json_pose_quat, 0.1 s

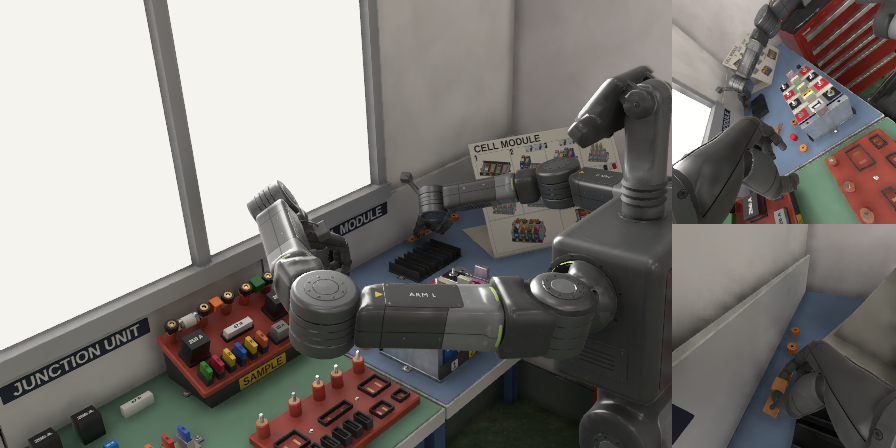R 731 -316 889, 58 1 -82, 2 -100 0, 8, tips 15 30 124, 16 62 125, 7 44 64, -10 41 57, -22 41 52. L 488 233 1055, 0 0 -100, -1 100 0, 24, tips 15 -19 124, 15 -74 126, 6 -43 74, -10 -40 66, -22 -39 59. Base. Camera -412 1020 1724, 68 -61 -41, -69 -72 -8
{"right": {"position": [0.731, -0.316, 0.889], "rotation": [0.003, -0.953, -0.010, -0.303], "gripper": 0.008, "thumb": [0.015, 0.030, 0.124], "index": [0.016, 0.062, 0.125], "middle": [0.007, 0.044, 0.064], "ring": [-0.010, 0.041, 0.057], "little": [-0.022, 0.041, 0.052]}, "left": {"position": [0.488, 0.233, 1.055], "rotation": [0.002, 0.003, -1.000, -0.001], "gripper": 0.024, "thumb": [0.015, -0.019, 0.124], "index": [0.015, -0.074, 0.126], "middle": [0.006, -0.043, 0.074], "ring": [-0.010, -0.040, 0.066], "little": [-0.022, -0.039, 0.059]}, "base": [0.000, 0.000, 0.000]}

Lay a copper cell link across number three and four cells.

{"right": {"position": [0.724, -0.302, 0.907], "rotation": [0.029, -0.949, -0.093, -0.301], "gripper": 0.000, "thumb": [0.016, 0.041, 0.121], "index": [0.017, 0.051, 0.121], "middle": [0.007, 0.044, 0.063], "little": [-0.022, 0.041, 0.051]}, "left": {"rotation": [0.001, 0.003, -1.000, -0.001], "gripper": 0.025, "thumb": [0.015, -0.018, 0.125], "middle": [0.006, -0.043, 0.073], "little": [-0.021, -0.039, 0.059]}}
